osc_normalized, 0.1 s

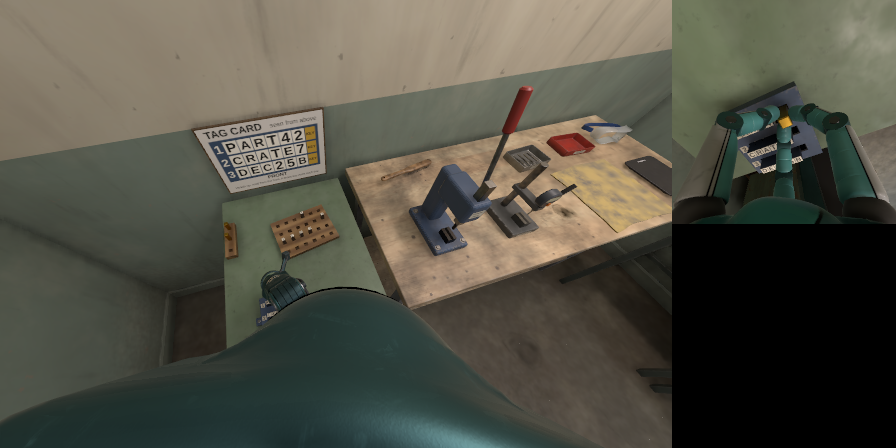R 274 184 59, 9 -3 -100, -50 -87 -2, 13, tips 0 -15 152, 13 7 152, -12 7 152. Base. Camera 98 8 789, 54 7 -84, 12 -99 0

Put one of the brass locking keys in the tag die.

[0.000, 0.000, 0.000, 0.000, 0.000, 0.000, 1.00, 0.000, -0.024, 0.009, 0.012, 0.012, 0.005, -0.012, 0.012, 0.005, 0.000, 0.000, 0.000]
